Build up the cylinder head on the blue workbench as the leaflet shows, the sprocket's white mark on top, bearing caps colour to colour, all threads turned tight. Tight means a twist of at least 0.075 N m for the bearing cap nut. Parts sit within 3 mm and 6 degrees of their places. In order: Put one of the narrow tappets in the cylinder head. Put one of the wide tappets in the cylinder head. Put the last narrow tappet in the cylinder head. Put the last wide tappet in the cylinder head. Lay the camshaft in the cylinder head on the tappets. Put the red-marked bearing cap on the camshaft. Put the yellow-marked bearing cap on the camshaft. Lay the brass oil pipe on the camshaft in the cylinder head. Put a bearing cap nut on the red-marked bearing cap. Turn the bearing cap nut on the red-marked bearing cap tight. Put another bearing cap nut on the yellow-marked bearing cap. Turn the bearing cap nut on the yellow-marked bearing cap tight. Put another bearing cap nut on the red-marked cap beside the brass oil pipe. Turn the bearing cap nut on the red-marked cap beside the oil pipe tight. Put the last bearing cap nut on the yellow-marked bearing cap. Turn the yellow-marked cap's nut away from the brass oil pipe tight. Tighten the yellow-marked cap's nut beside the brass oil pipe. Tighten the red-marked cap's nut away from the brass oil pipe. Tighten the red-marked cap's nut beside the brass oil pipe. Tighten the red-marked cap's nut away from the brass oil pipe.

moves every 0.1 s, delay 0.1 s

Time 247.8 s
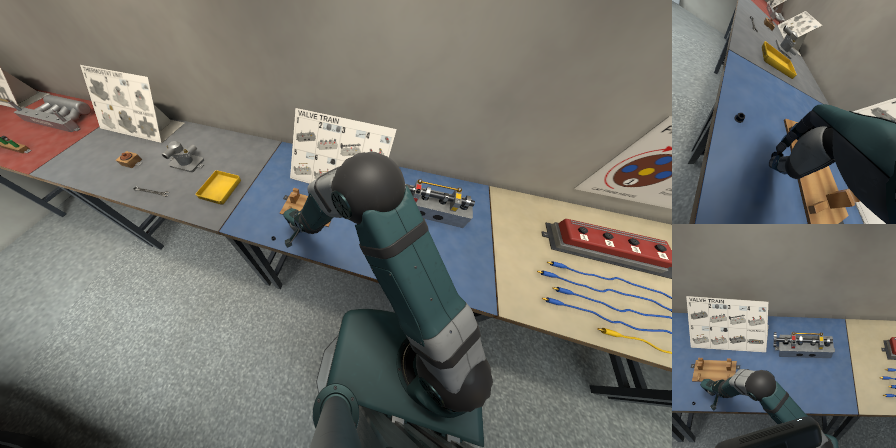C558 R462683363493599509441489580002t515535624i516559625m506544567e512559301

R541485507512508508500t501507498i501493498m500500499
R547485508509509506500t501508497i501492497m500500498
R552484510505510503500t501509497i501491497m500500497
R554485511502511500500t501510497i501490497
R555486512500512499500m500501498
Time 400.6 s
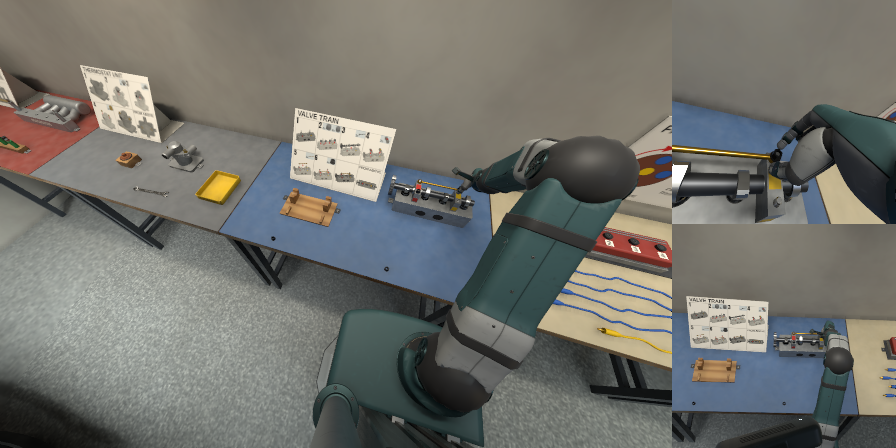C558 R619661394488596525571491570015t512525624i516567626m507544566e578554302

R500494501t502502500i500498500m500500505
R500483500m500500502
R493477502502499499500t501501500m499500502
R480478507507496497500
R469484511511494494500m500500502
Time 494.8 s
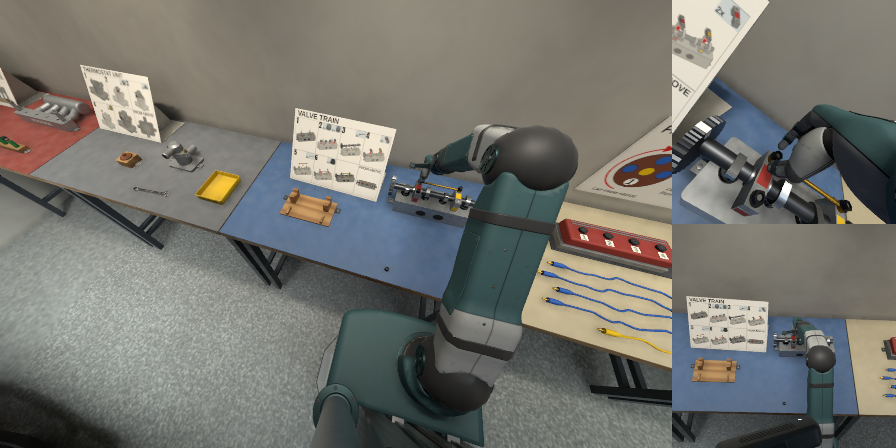C558 R583660406495600506532496595011t515528624i515565626m507544572e564554307

R499500501496492495500m500500502
hold
Rm500500501
hold
Rt500504500i500496500
Rt500505500i500495500
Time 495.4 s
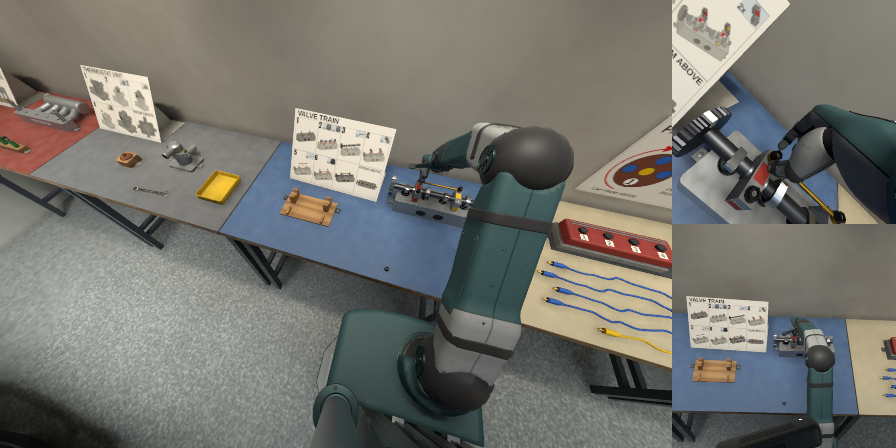C558 R583660406501600501523499597011t515528624i515565626m506544574e564555308

Rt500505500i500494500
Rt500505500i501494500
Rt500505500i501494500
Rt500502499i500497499
Rt501506498i501493497m500500498
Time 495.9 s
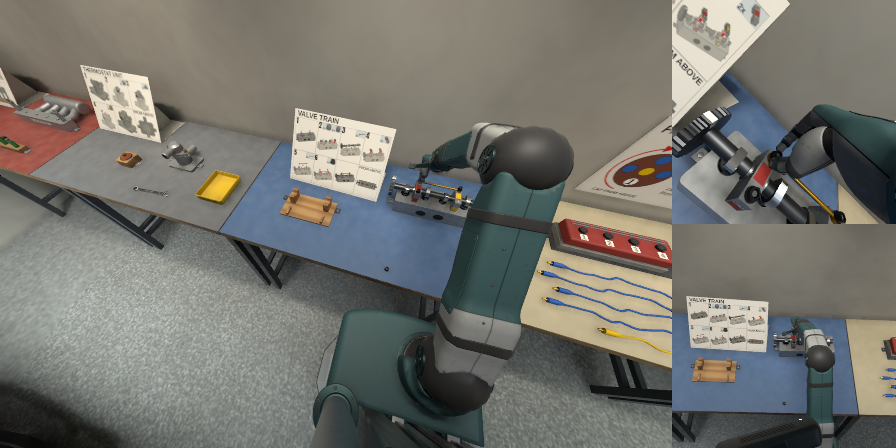C558 R583660406500600501523499597003t515534625i516559626m506544574e564555308

Rt501510496i502489495m500500497
Rt501512496i502488495m500500497
Ri502488496m500500497
Rm500500497
Rm500500497
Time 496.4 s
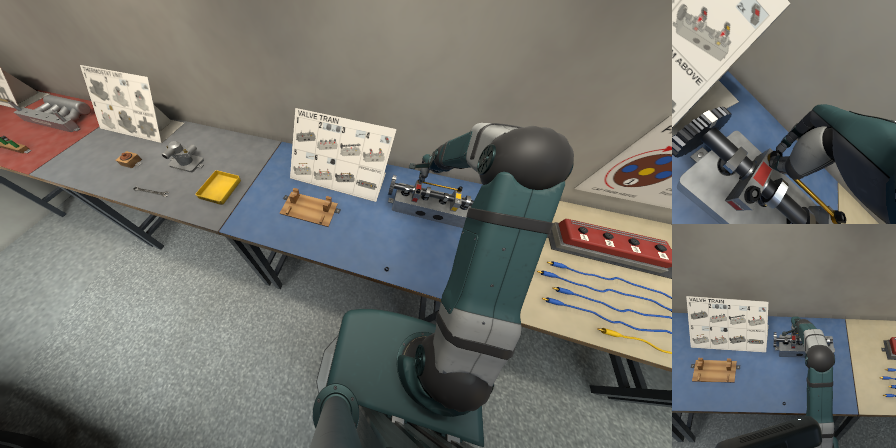C558 R583660406500600501523499597001t515535624i516558625m506544571e564555308

Rm500500497
hold
Rm500500497
hold
Rm500500497
hold
Rm500501497
hold
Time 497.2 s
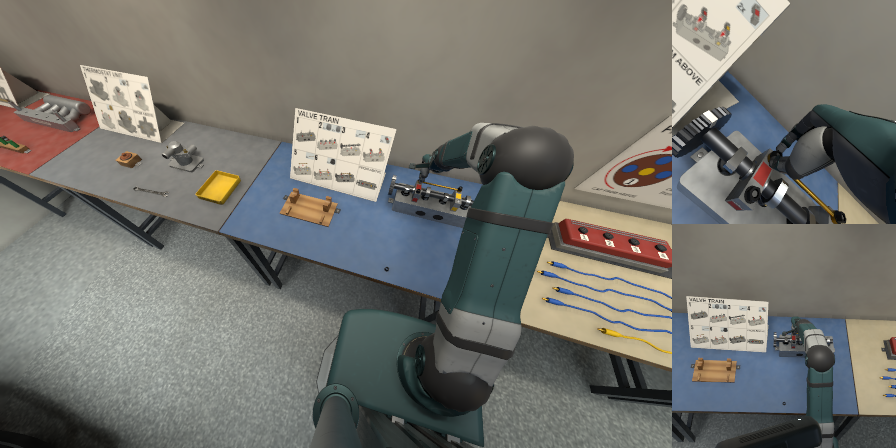C558 R583660406500600501523499597001t515535624i516558625m506544565e564555308

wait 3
Rt501508497i501492497m500500501
Rt500497500i500503500m500500502
Rt499495500i501505500m500500503
Rt496497500i504503500
Rt491500500i508500500m500500502
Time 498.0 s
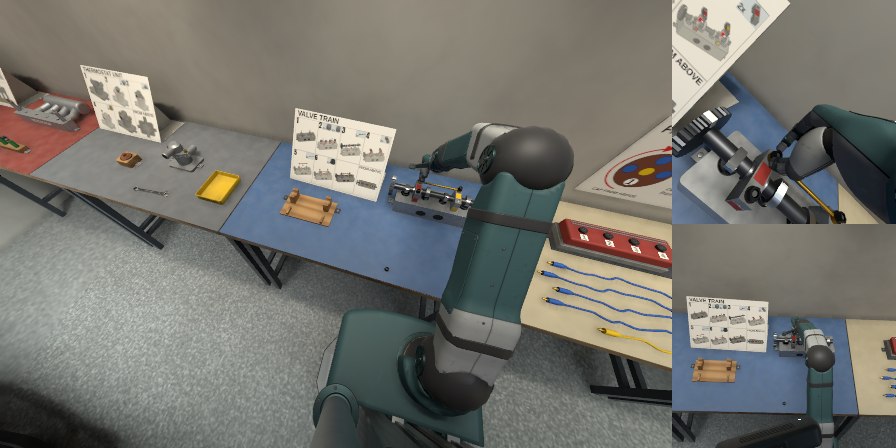C558 R583660406500600501523499597006t515532624i516561625m506545565e564555308

Rt489504500i510496500m500499502
Rt492506500i507494500
Rt499508500i502493499m500500502
Rt506510499i497490498
Rt510512498i495488496
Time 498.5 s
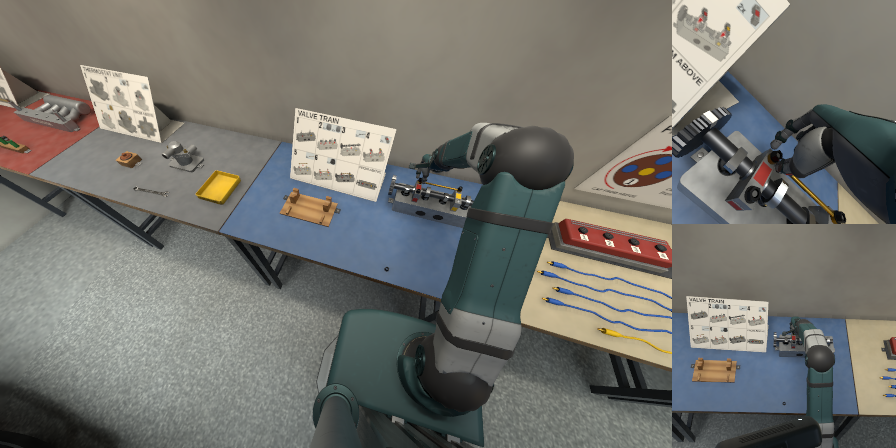C558 R583660406500600501523499597000t504536624i527556625m506544567e564555308

Rt511507499i496492498
Ri496493497
Rt510508498m500500501
Rt510509497i496492496
Rt510510496
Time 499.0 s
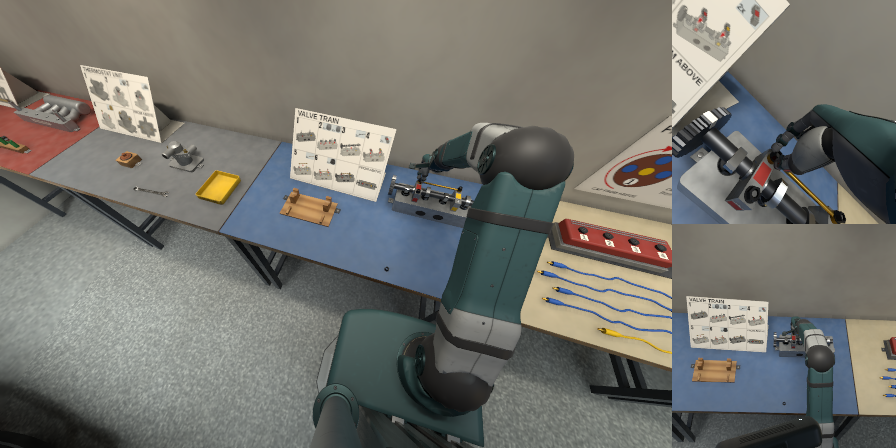C558 R583660406500600501523499597000t508538625i523554625m506545569e564555308

Rt510511496i496490496
R500500500t510512496
hold
hold
Rt505499500i498502500
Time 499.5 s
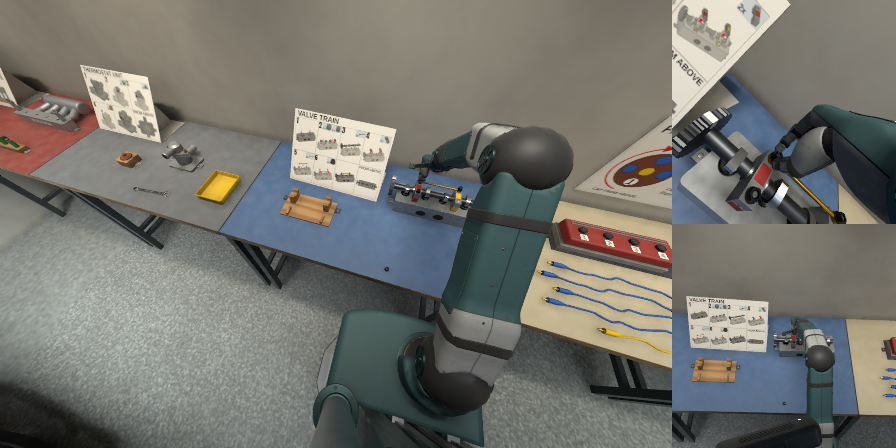C558 R583660406500600501523499597000t511536624i517557626m506545569e564555308

Rt505496500i498505500
Rt505495500i498505500
Rt500497499i501503499
Rt493500500i506501500
Rt489503500i510498500
